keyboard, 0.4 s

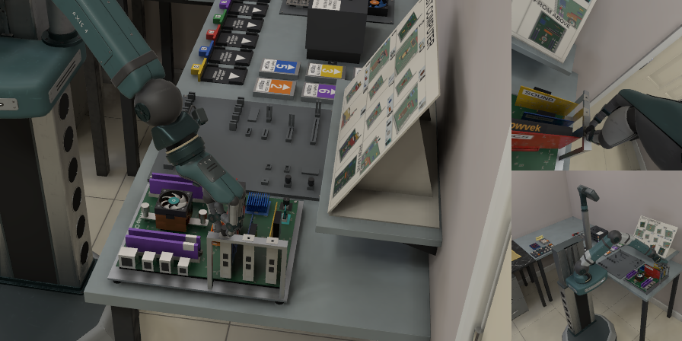R -32 889 1020, 4 100 -3, 78 -5 -62, 0, tips 12 36 125, 17 57 126, 7 45 69. Base. Camera 1040, 1 60 80, 100 -2 0

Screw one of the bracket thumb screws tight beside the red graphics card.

> z6 thumb -1 -15 3 index -3 15 4
